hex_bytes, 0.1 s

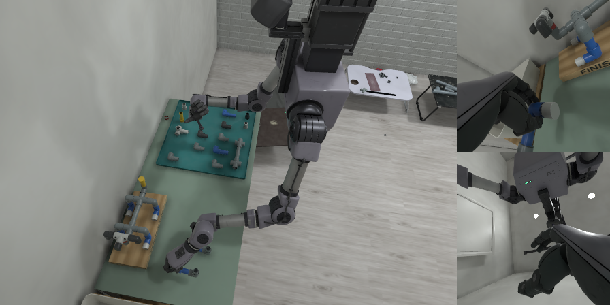R -125 1018 902, -39 -47 -79, 74 -67 3, 73, tips 15 3 125, 25 91 126, 5 91 126, -11 40 66, -27 38 59. L -177 1300 337, -7 97 -25, 91 16 38, 26, tips 14 -28 123, 22 -67 126, 5 -71 128, -12 -43 55, -28 -41 51. Base. Camera 1428, 2 82 57, 100 -3 0

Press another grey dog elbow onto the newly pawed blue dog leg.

8008008008008008003DD800800800800800800800800800800800800800800800800800800800800800E0B800800800800800800800800800800800800800800800802805800
